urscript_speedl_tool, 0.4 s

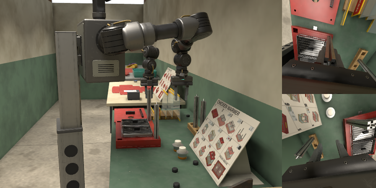R 220 304 1400, 0 100 0, -100 0 -10, 45. L 53 355 1679, 0 100 0, 100 0 9, 24. Base. Camera 566, 0 20 98, 100 0 0

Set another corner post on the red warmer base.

speedl(in_tool([0.000, 0.000, 0.000, 0.00, 0.00, 0.00]), a=5) # right
rq_move(151) # right
speedl(in_tool([-0.002, -0.001, 0.045, 0.00, 0.00, 0.00]), a=5) # left
rq_move(254) # left
set_base([0.000, 0.000, 0.000])
